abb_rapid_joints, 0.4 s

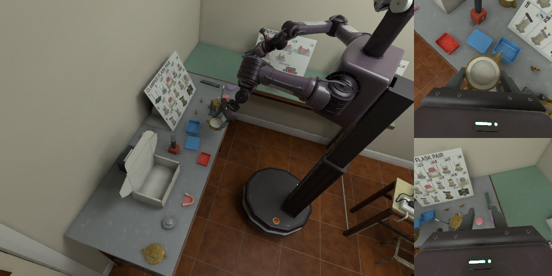R joints 81 50 -85 111 -48 -39 -60, 615 -122 325, 75 18 -64, 23 -97 0, 39. L joints 94 19 -135 92 -71 -23 47, 505 257 115, 29 50 -82, 87 -50 0, 79. Torso joints 848. Base. Camera 69 993 1039, 35 -52 -78, -77 -64 8
T_ROB_R: MoveAbsJ [81.3,50.1,-85.3,110.7,-48.0,-38.8,-60.1], vmax, fine, tool0;
T_ROB_R: g_MoveTo 39.5;
T_ROB_L: MoveAbsJ [93.9,19.3,-135.4,92.2,-70.5,-23.2,46.9], vmax, fine, tool0;
T_ROB_L: g_MoveTo 79.2;
Set_torso [848.4];
Set_base [0.0,0.0,0.0];

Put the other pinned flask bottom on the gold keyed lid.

T_ROB_R: MoveAbsJ [81.3,50.2,-85.1,110.9,-48.2,-38.8,-60.0], vmax, fine, tool0;
T_ROB_L: MoveAbsJ [79.1,21.8,-126.2,77.0,-66.9,-32.3,33.5], vmax, fine, tool0;
T_ROB_L: g_MoveTo 69.1;
Set_torso [847.3];
Set_base [0.1,0.0,0.0];
